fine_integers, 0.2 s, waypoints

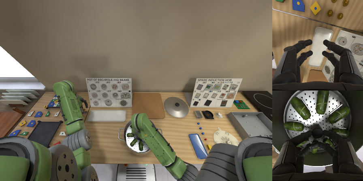R 283 -20 130, 0 0 -100, -55 -84 1, 26, tips 18 -21 146, 18 21 146, -18 7 142, -18 -5 141. L 453 407 190, 0 0 -100, 98 21 0, 29, tips 19 22 146, 18 -23 146, -18 -22 146, -18 22 146. Base. Head 0 49. Camera 110 2 822, 65 0 -76, 0 -100 0
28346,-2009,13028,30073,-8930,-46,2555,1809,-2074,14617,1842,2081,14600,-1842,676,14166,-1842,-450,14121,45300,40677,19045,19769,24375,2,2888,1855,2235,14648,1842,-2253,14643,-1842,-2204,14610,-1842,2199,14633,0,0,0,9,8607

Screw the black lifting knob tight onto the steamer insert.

28847,-1512,13087,27423,-15224,-68,1088,1816,-397,14016,1842,-119,13801,-1842,-24,13867,-1842,250,13821,45278,40660,19056,19779,24386,4,2904,1855,2242,14646,1842,-2231,14635,-1842,-2172,14602,-1842,2122,14630,-9,3,0,-21,8605
